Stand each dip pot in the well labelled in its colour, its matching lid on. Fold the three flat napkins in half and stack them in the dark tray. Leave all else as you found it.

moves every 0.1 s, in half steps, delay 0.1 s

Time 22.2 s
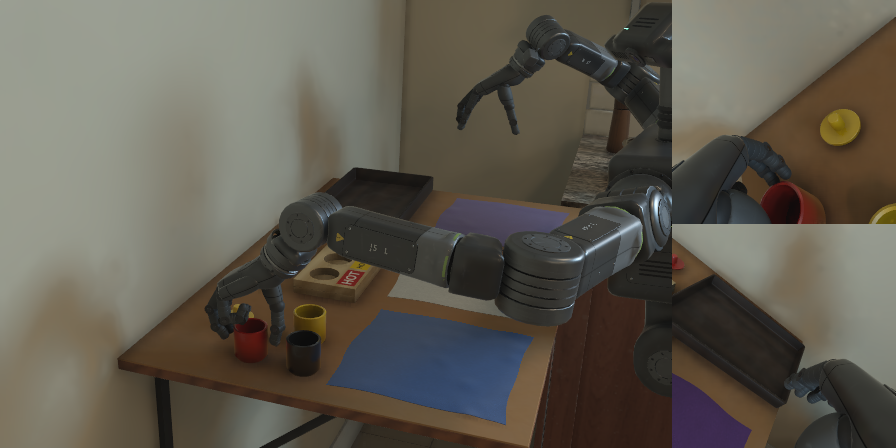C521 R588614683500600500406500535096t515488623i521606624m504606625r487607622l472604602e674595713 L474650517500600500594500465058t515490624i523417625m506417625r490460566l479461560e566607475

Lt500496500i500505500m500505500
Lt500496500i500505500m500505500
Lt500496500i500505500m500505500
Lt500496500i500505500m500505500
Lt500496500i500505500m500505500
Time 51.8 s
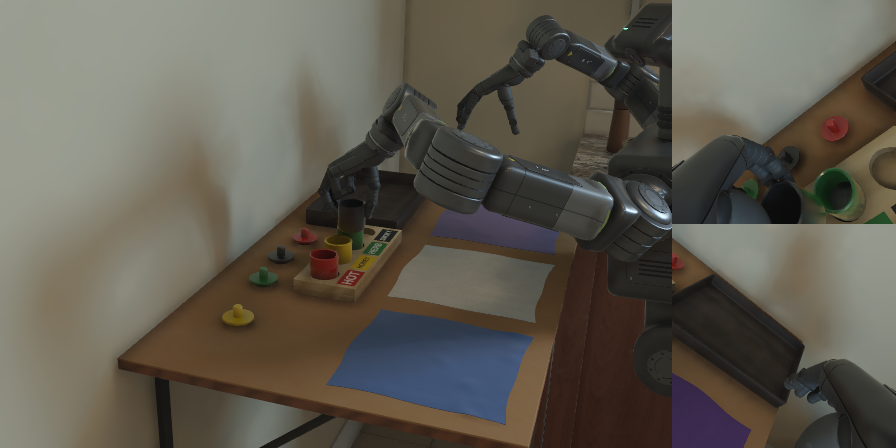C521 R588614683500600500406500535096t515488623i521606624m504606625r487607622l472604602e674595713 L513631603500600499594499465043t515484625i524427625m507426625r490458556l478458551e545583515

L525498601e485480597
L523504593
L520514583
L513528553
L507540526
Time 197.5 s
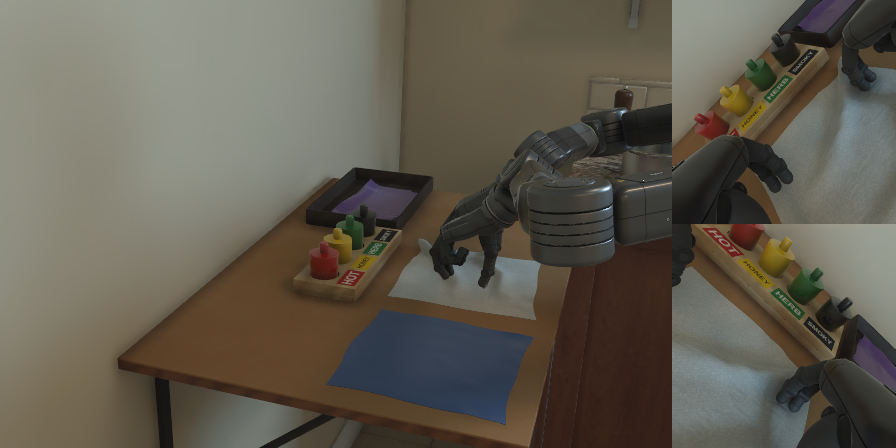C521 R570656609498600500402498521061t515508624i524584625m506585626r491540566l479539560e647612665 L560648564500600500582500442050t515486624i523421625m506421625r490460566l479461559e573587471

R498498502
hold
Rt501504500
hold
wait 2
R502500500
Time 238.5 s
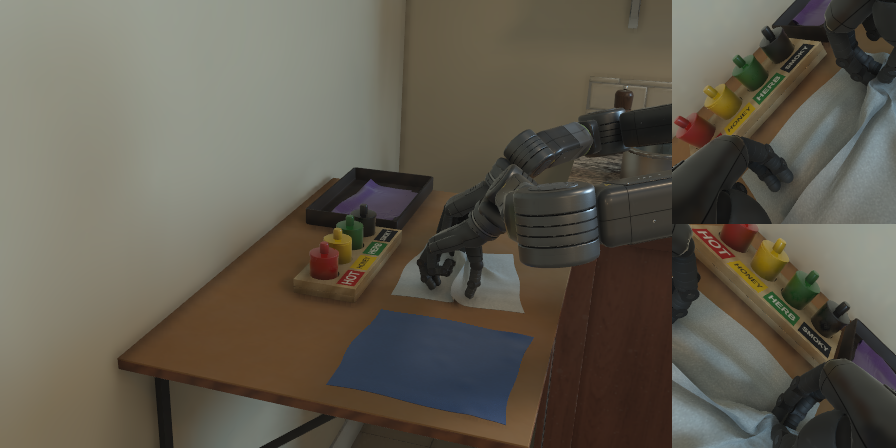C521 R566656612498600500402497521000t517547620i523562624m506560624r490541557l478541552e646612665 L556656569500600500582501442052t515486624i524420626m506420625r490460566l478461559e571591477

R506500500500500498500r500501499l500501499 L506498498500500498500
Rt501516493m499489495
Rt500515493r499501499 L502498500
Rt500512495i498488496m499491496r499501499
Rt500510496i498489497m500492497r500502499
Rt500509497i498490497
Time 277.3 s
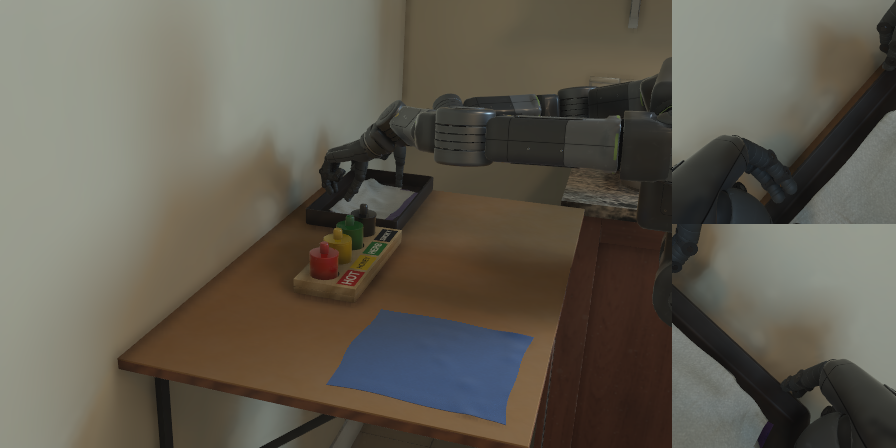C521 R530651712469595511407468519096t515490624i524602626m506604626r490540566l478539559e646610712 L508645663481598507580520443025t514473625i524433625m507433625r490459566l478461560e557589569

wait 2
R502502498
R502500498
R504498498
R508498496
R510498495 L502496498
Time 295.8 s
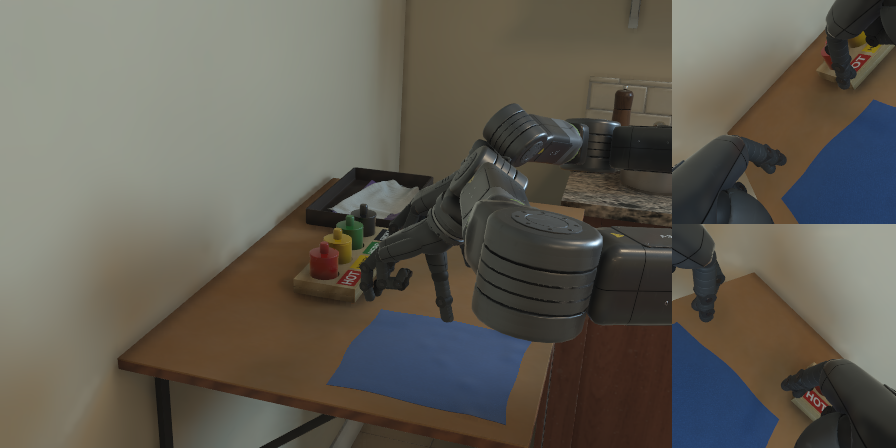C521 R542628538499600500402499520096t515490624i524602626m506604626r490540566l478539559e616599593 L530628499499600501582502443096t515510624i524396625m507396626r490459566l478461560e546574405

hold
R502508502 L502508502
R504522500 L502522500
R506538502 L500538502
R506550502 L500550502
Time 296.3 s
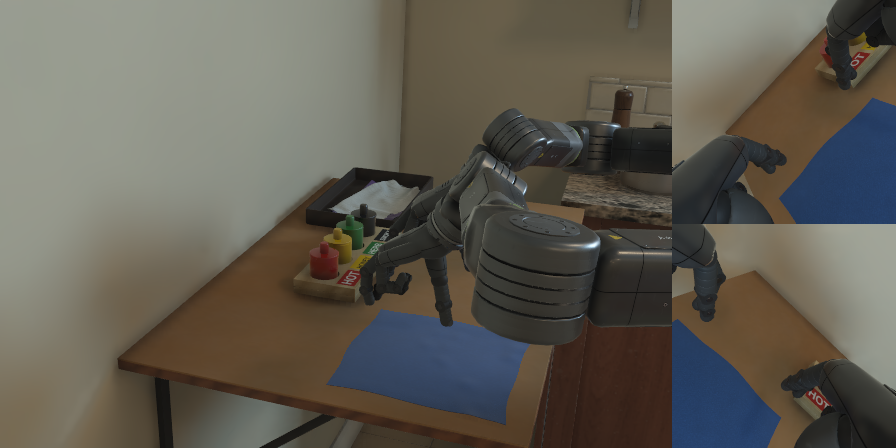C521 R542632538499600500402499520096t515490624i524602625m506604626r490540566l478539559e616601593 L530632499499600501582501443096t515510624i524396625m507396626r490459566l478461560e546576405

R506562504 L498560504
R504568504500502500500 L498568504500502500500
R506568504 L496568506e495532512
R506566504 L498566504e497530510
R506556502 L500554504
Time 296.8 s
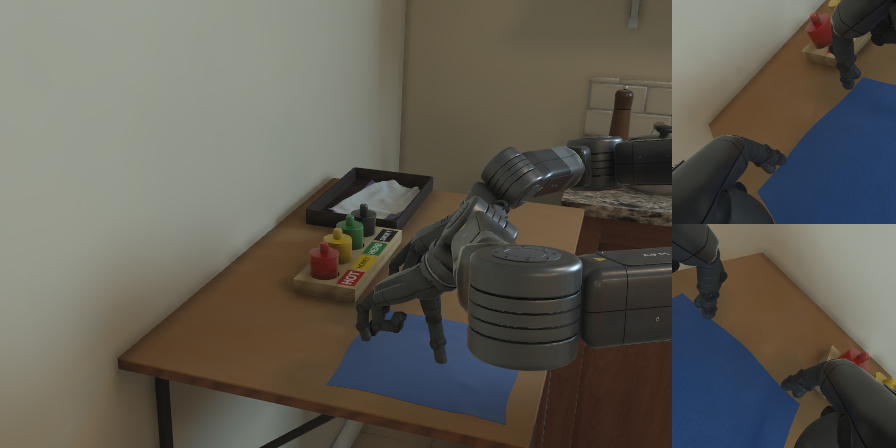C521 R543648539499600500402499521096t515490624i524602626m506604626r490540566l478539559e620609593 L528648500499600501582501442096t515510624i524396625m507396626r490459566l478461560e545584408

R504544504500500502500 L500542502
R504532502 L500532502
R502520502 L502520500
R502510500 L502510500
R502510500 L502508500
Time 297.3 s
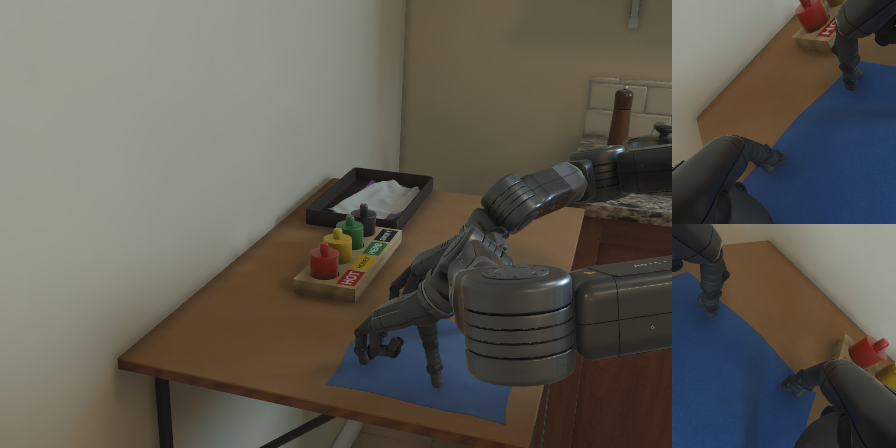C521 R543655539498600500402498521096t515490624i524602625m506604626r490540566l478539559e622612593 L528655501499600501582501442096t515510624i524396625m507396626r490459566l478461560e545588409

R502508498 L502508500
R502506500 L502508500
R502504500
R502502500t501500500
Rm500501499
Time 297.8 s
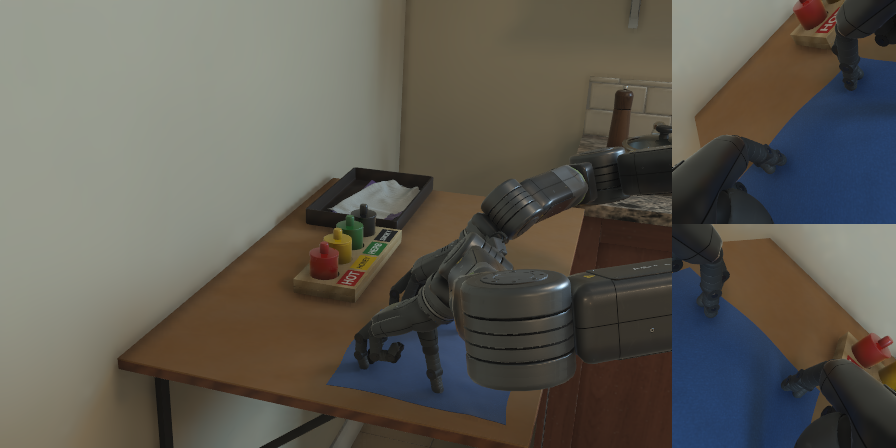C521 R543656539498600500402498521096t514490624i524602625m506604626r490540566l478539559e622613593 L528657501499600501582502443096t515511624i524396625m507396626r490459566l478461560e545589409

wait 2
R500500500t501502501i500500499m500498500 L500500500500500502500t500497501i500501500m500501500
R498500500t501504501i500499500m500496500 L498500500t500487503i499506502m500506501r500500498l501500498
R496500502t501507502m500497501 L496500500502500502500t500474504i499512503m499513500r500500497
Rt501517504i500498501m500493501r500500498l501500498 Lt501461503i499518503m499519500l501500497
R498500502t501529504i500492502m500488501r500500497 L494500500t501463502i499516502m499516499r500500497
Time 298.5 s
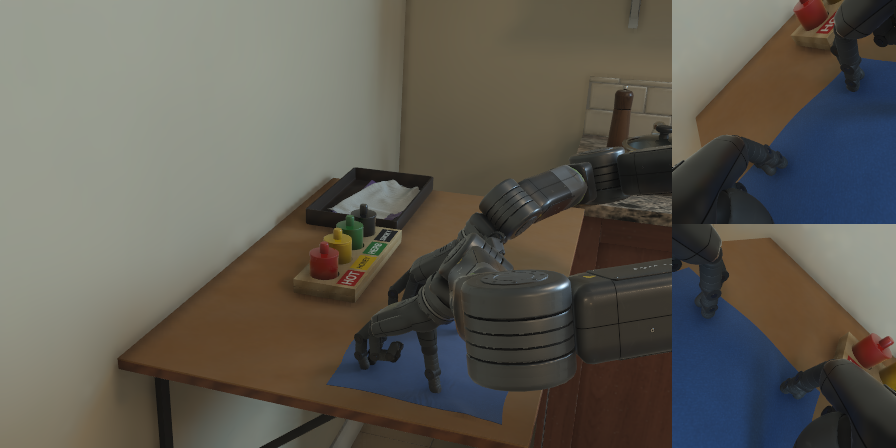C521 R543657539498600500402498521093t515492624i523598627m506601625r490540566l478539559e621612593 L528656501498600502582503443083t515503625i523405627m506405626r490459564l479461558e545589409

R496502502t501538501i499487502m500483500l501500497 L492502500t502467499i499512500m500511499r500500497l501500497
R492502504t501534499i499487502m500486499r500500497 L490504503t502477497i500506498r500500497
R490506507t502530496i499490500m500491499r500500497l500500498 L490506503t501491497i500500498m501500500r500500497l500500498
R488508507t502524495i500492499m500494499r500500497l500500498 L490506505t500511498i501502498m500503501r500500502l500500502
R490506507t502521493i500489497m500491498r500500497l500500498 L490504505t499507498i501506498m500508500
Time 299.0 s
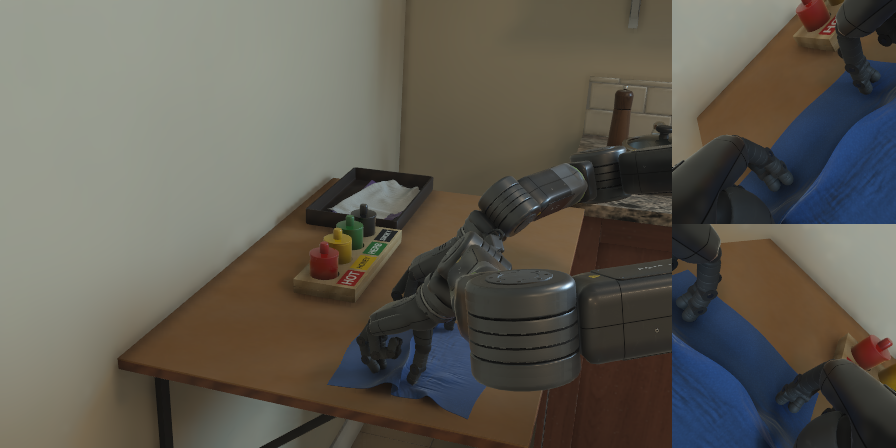C521 R542656539499600500402499521044t515523626i522583629m506582625r490540562l479540556e621612592 L527656501498600502582503443042t516476625i523420627m506418625r490460560l479461555e545589409

R494506504t501514493i500486495m500485497r500500497l500501498 L492504502t499511498i501502499m500503500r500500503
R498504504500500502500t500503498i500492497m500490499l500500498 L496502500t498509499r500500502l500500502
R500502502t499491502i500498499m500499501r500500501l501500500 L498502498t498514499i500491500m500491500r500500502
R500500502t499485504i500501500m500503502l500500502 L498500498t497509500i500497500m500497500r500500502l500500502
Rt499476504i501508501m500510502r500501505l500499506 L498500498t497514499i500493500m500493500r500500502
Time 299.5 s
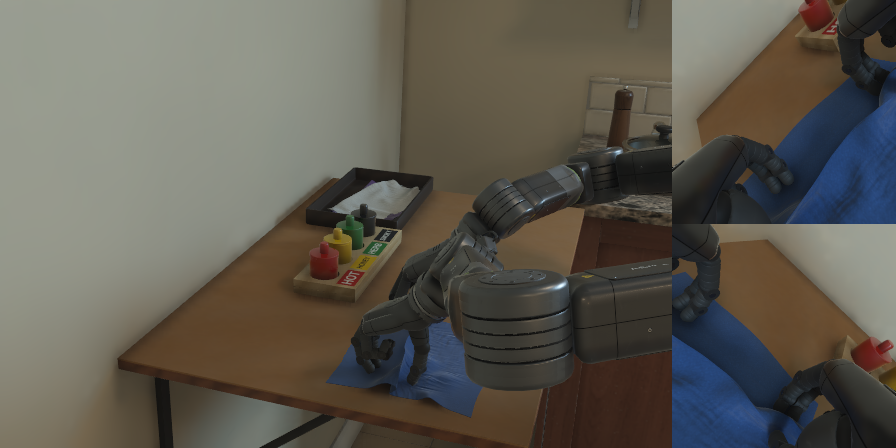C521 R540657540497600500402497521021t516536621i523572625m506571624r490540559l479540553e621612593 L525656502498600502582503443055t516488623i524419626m506419625r490460564l479461558e544589409

R496500502t499487502i501502500m500502501 L498500500t498511500i500496500m500496500
R496500502t499481502i501506501m500506501r500500504 L498500500i500497500
Rt499486501i500501500m500500501l500500502 L498500500t500501501i500501500m500501500
R500502502t499480501i500506500m500506500r500500502 L498500500t500496501i500502500
R500502500t498480500i500506500m500506500 L498500500t500495501m500502500
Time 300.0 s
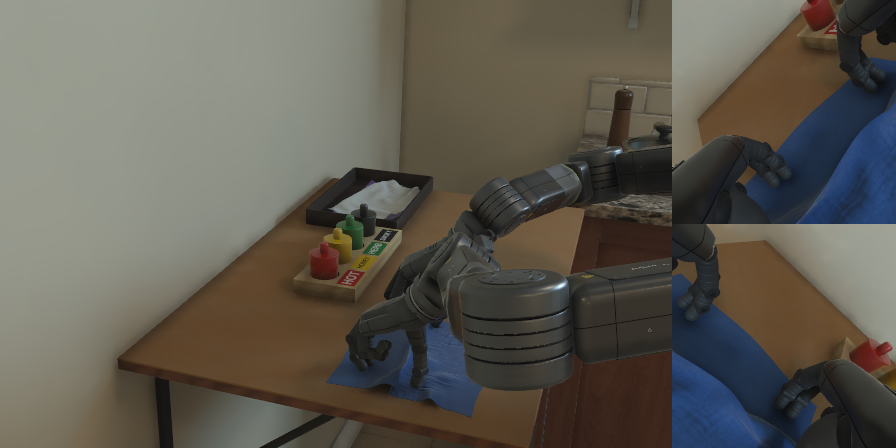C521 R539656541497600500402497521044t516519624i524578625m506578626r490540565l478539559e621612592 L524656502498600502582503443067t515497624i524415626m506415625r490460566l479461559e544589409

Rt498481500i500505500 L498500500t500494500
R502504500502500500500t499485499 Lt500494500
hold
Rt500494500 Lt500496501i500501500m500502500
R504502498t500496500 Lt500489500i500505499m500505499r500500499l500500499
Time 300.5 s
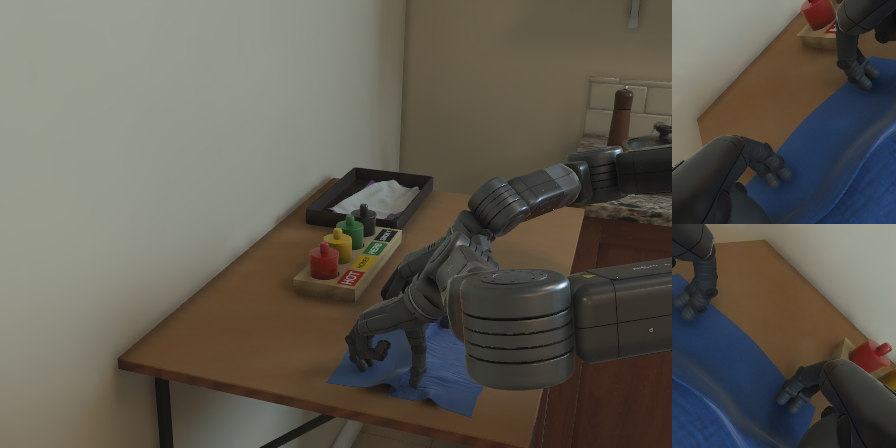C521 R538656541497600501402497521065t515504624i524583625m506583626r490540566l478539560e620612592 L524656502498600502582502443065t516496624i524416626m506416625r490460566l479461559e544589409

Rt500498500 Lt500490501i500503500m500503500r499500500
Rt500499500 Lt500482499i500506500m500506499r500500497l500500498
Rt500499500 Lt501476498i499508500m500508499r500500497l501500497
Rt500501500 Lt500497500i500496500m500496500r500500501l500500501
Lm500493501r500500502
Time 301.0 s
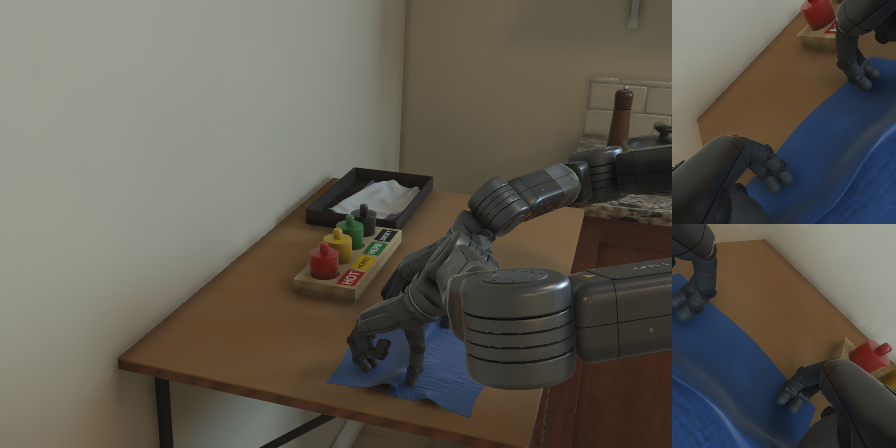C521 R538656541498600501402497521064t514505624i524583625m506583626r490540566l478539560e620612592 L524656502498600501582502443041t515481624i523425625m506425624r490460563l479461557e544589410

Rt500502500 Lt499510500l500500502
Rt500503500 Lt499510500r500500501l500500501
R504502500t500504500 Lt499510500r500500501
Rt500505500 Lt499509500
Rt501506500 Lt500508500
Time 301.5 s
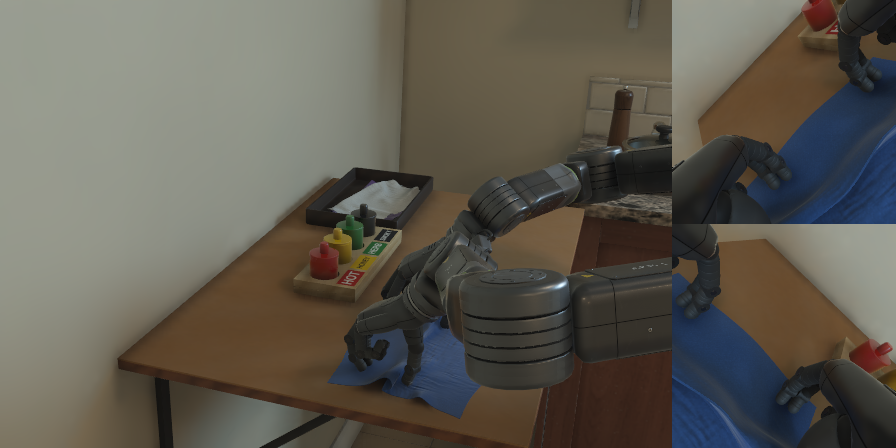C521 R539656541498600501402498521063t515506624i524583625m506583626r490540566l478539560e620612592 L523656502498600502582503443057t515488624i524417625m506417625r490460566l478461559e544589410

Rt501506500
Rt501507500
Rt501506501i500501500m500501500 Lt500506500i500499500m500498500
R502502500500500502500 L506502498500500502500
R506502498t501505501i500503500m500503500 L510500495t500507500i500497500m500497500
R508502498500500504500m500502500 L514500495502500502500i500498500
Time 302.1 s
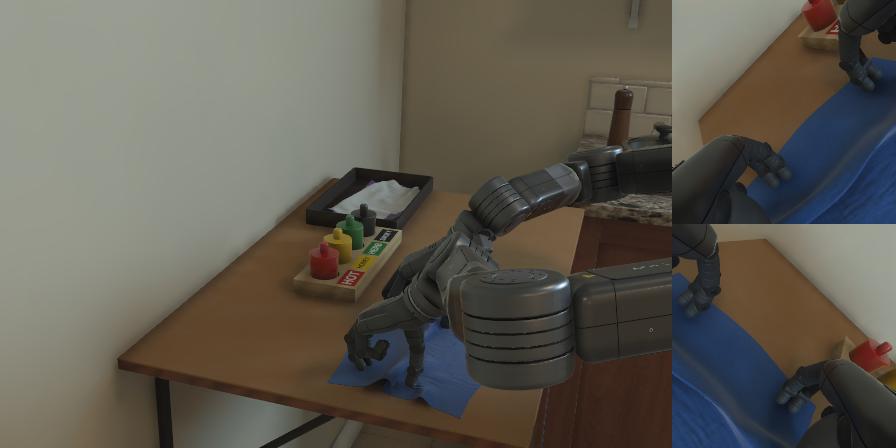C521 R539656541498600500402498521062t515507625i524584625m506585626r490540566l478539560e620612592 L524656502497600502582503443063t514493624i524415625m506415625r490460566l478461559e544589409

R508502498t501503500i500503500m500503500 L514502495t501507500i500497500m500498500
R508502498 L516502495502500502500
R510502495500500504500t501499500i500502500m500503500 L516502493t501507500i500497500m500497500e500494498
R510502495t501497500 L516502493t502508499m500498500e500494496
R510502495t501495500i500502500 L514502493t502509499i500497500m500497500e502502492
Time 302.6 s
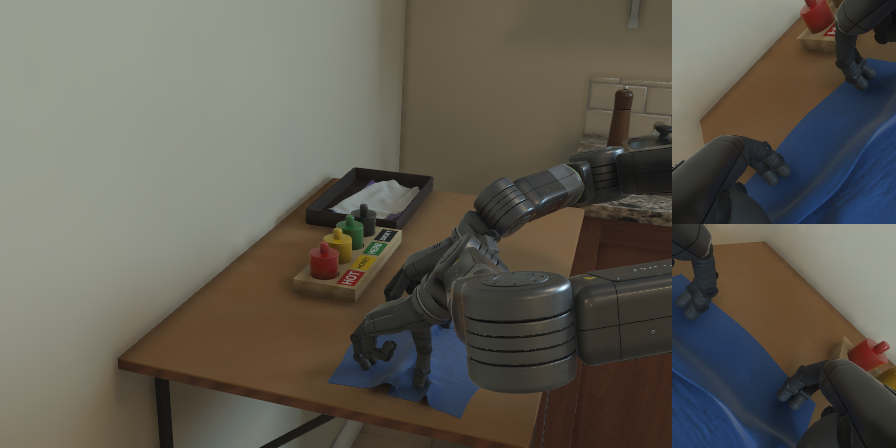C521 R540656541496600501402496521062t514511625i524588625m506589626r490540566l478539560e621613593 L526656501496600503582505443068t514495625i524412625m506412625r490460566l478461559e545589408

R510504495t502492500i500502500m500502500 L516502493t502509499e502504496
R512504495t502491500m500501500 L514502495502500502500t502509499i500497500m500497500e502504496
R512504495t502488499i500503500m500502500 L514500495e502504496
R512504495t502487499i500501500m500501500 L516500495t502508500i500498500m500497500
R512504495t502485499i500503500m500503500 L516502495
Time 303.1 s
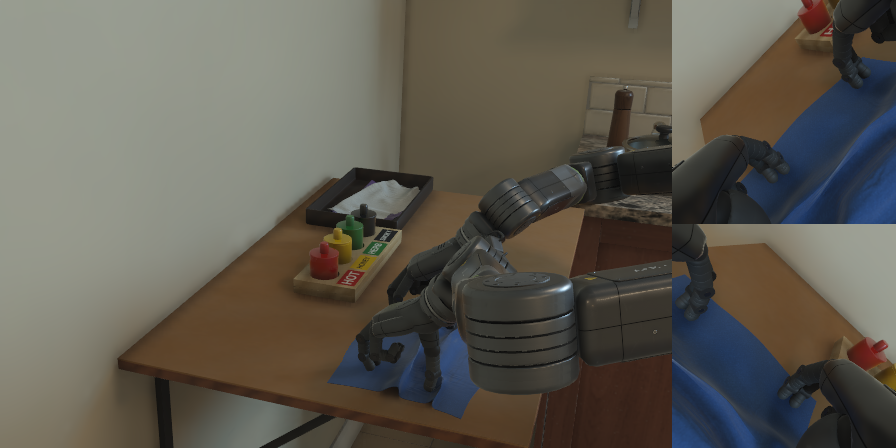C521 R542656540495600501402495521070t515506624i524591626m506591626r490540566l478539560e622612593 L528656500496600503582505443079t515502624i524408625m506408625r490460566l478461559e545589407

R512502495t501487499 L514502495t501506500i500498500m500497500
R512502497t501486499i500503500m500503500 L514502495t501504499i500498500
R510502497502500502500t500489498 L514502495m500499500
L512502495
Rt499497499 Lt501503499
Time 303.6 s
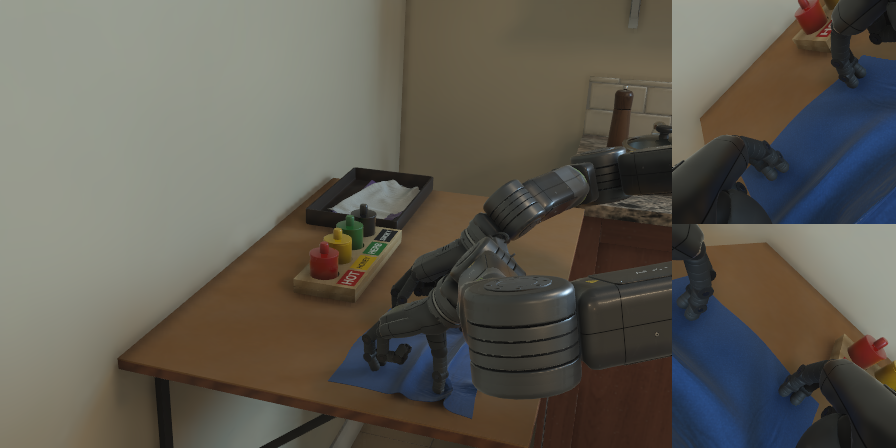C521 R543656540495600501402495521086t516493623i524594626m506594626r490540566l478539560e623613594 L531656499496600503582506442082t515503624i524406625m506406625r490460566l478461559e545590406

R504500498500500500500t499499500
Rt499500500 Lt501502500
Ri500502500m500502500 Lt501503500i500499500m500499500
R504496500t499500500 L502496500t501504500i500498500m500498500
R504490498500500502500 L502488500t501504500i500499500m500499500
R504484498t499498500i500503500m500503500 L502478502t501506499i500497500m500497500
R504478498500500504500t499501501i500501500m500501500 L502470502502500502500t500501500i500498500m500498500
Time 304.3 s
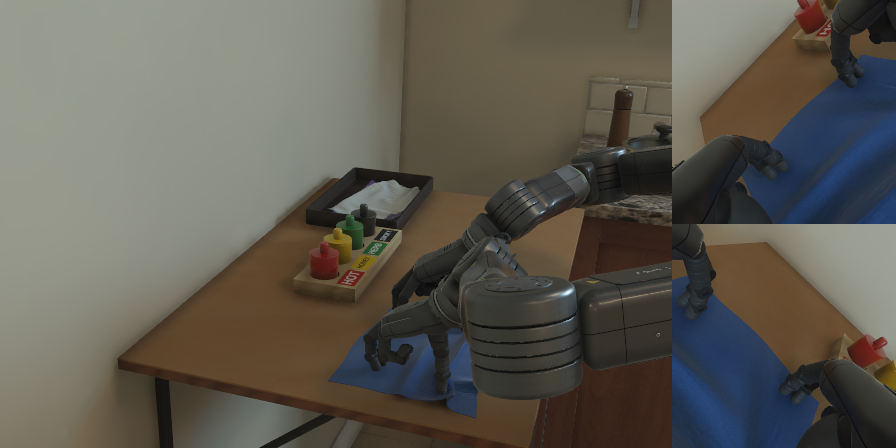C521 R544655539495600501402495521087t515494624i524596626m507596626r490540566l478539560e623612594 L531655499496600503582505443087t516506624i524404625m506404625r490460566l478461559e545589406

R510476495t500499501i499504500m500504500 L504470500t499501500i500496500m500496500
R519478489500500504500t500502501i499501500m500502500 L510472493502500504500t499498501i500499500m500499500
R531484482t500499500i500504500m500504500 L517478487t499501500i500496500m500496500
R541490478502500504500i500501500 L525488483502500504500t499500500i500498500m500499500
R545496476t500497499i500503499m500504499 L529494482t500503500i500497500m500496500
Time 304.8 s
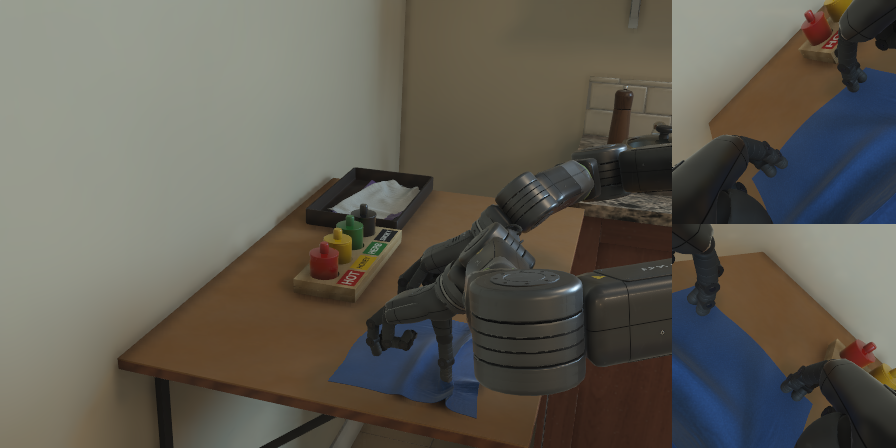C521 R547651537492600501403492521092t515493625i524601626m507600626r490540566l478539560e623612595 L533649498494600505582508443093t515507624i524399625m507400625r490460566l478461559e546587403

R545496474500500504500t500499500i500501500m500501500e508516500 L529496480502500502500t500501500m500499500e505496486
R539500478500500502500t500497499i500503499m500503500 L527498483502500502500t500503500i500498500m500496500
R535502480500500502500 L523502485
R525506487 L517510489500500502500
R516508491 L510514493
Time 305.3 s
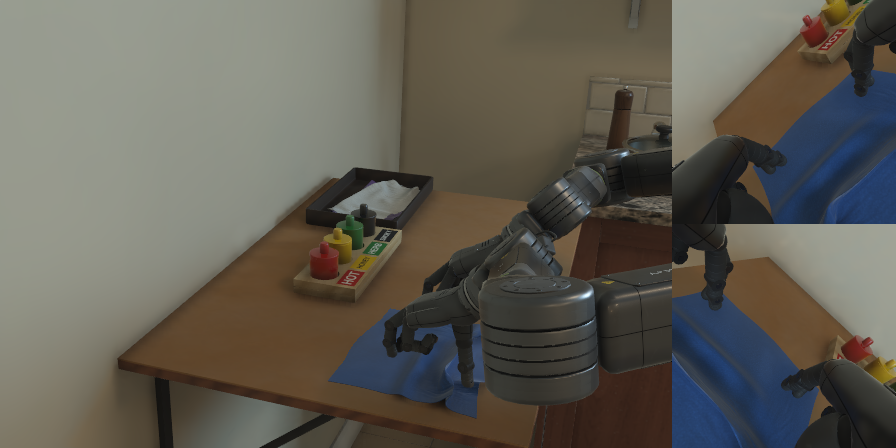C521 R557651532490599502403490521096t515490623i523601626m507604625r490540566l478539560e625615594 L539649494492599506581510443096t515510624i524398626m507396625r490460566l478461559e547588400

R506510498 L506516498
R502510500 L502514500
R500510500 L502514502
R502508500 L502512500
R502508500 L502512500
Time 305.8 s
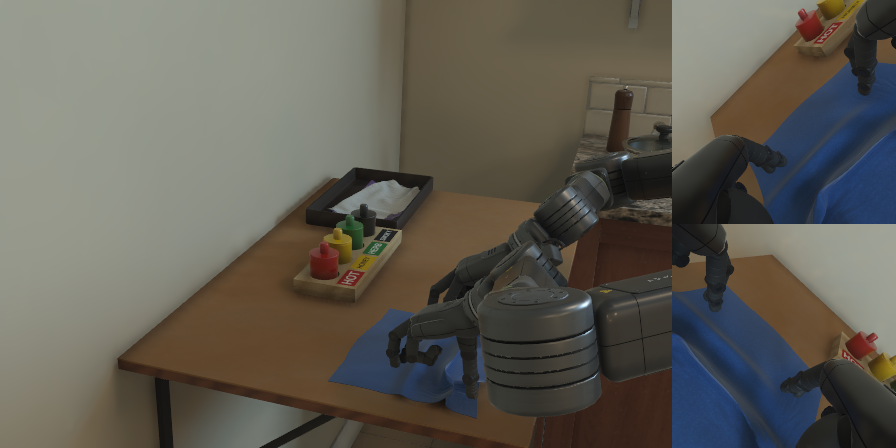C521 R557654531490599502403490521096t514489623i523600626m507604625r490540566l478539560e625616594 L539653493492599506581510443096t515511624i524398626m507395625r490460566l478461559e547590400

R502508500 L502512500
R504506500 L502508500
R506504500 L504504500
R508500500t501500500 L508500496
R512500497 L514500493
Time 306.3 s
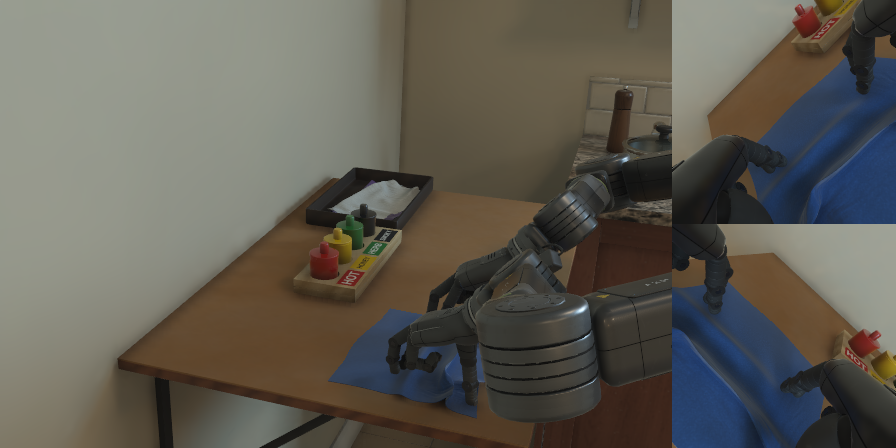C521 R558655531490599502403490521096t514490624i523600626m507604625r490540566l478539560e626616594 L539655493492599506581510443096t515511624i524398626m507395625r490460566l478461559e547591401

R514500497 L518500493
R516500495 L520500493t501501500
R516500497 L520500493
R516500497 L520500493
R518500497t501497499 L522500491t502504499
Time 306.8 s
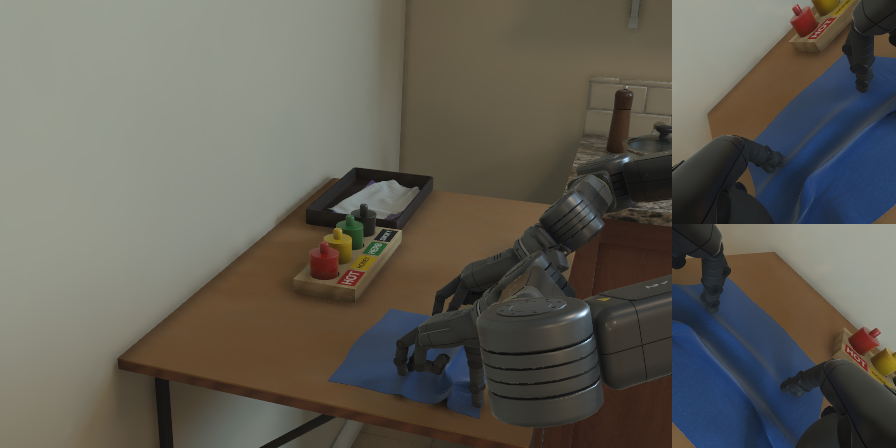C521 R560655531490600502403490521095t515492624i523600626m507604625r490540566l478539560e627617595 L542655492491599506581510443096t514508624i524398626m507395625r490460566l478461559e548592399

R518500495 L522500491
R518500495t500496498 L522500493t502505499
R516500497 L520500493t502504499e500498500
R516500497 L520500493t502504499
R514500497t501500500 L516500493
